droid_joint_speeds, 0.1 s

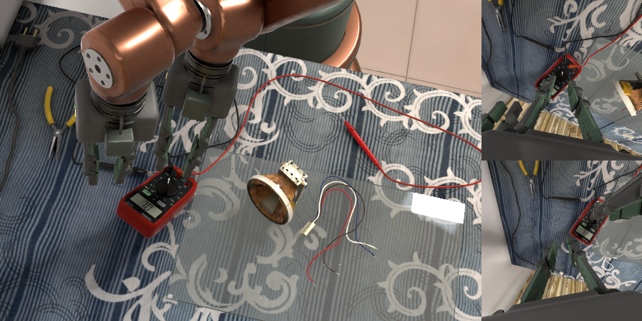R joints 71 15 -95 59 69 -64 -146, 677 -55 929, 18 -14 -97, -53 82 -22, 24. L joints 74 20 -124 82 34 -39 -43, 597 13 864, 43 -9 -90, -22 95 -20, 30. Torso joints 635. Camera 954 232 1805, -39 -12 -91, -39 92 4

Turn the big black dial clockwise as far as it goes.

[0.00, -0.01, 0.00, -0.01, 0.00, 0.00, -0.01, 0.83, 0.17, 0.19, 0.04, 0.43, -0.02, -0.19, 0.08, 0.78, 0.000]
